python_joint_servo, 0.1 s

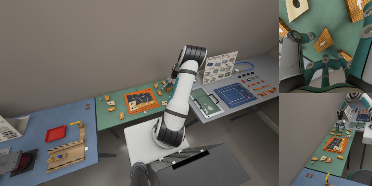R joints 37 50 93 0 37 -30, 516 -346 49, 0 0 -100, 99 -12 0, 52, tips 0 -53 147, 111 -36 130, 14 19 147, -15 20 147, 20 7 93. Torso joints 753. Base. Camera 10 163 867, 53 -17 -83, -30 -95 0
arm.servo_j([0.649, 0.867, 1.621, -0.001, 0.651, -0.527])
arm.gripper.move(0.052)
arm.move_thumb(0.000, -0.053, 0.147)
arm.move_index(0.111, -0.036, 0.130)
arm.move_middle(0.014, 0.019, 0.147)
arm.move_ring(-0.015, 0.020, 0.147)
arm.move_little(0.020, 0.007, 0.093)
torso.move(0.753)
base.move(0.000, 0.000, 0.000)

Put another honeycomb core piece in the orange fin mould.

arm.servo_j([0.647, 0.864, 1.627, -0.001, 0.648, -0.524])
arm.move_thumb(0.000, -0.054, 0.147)
arm.move_index(0.111, -0.037, 0.129)
arm.move_middle(0.014, 0.020, 0.147)
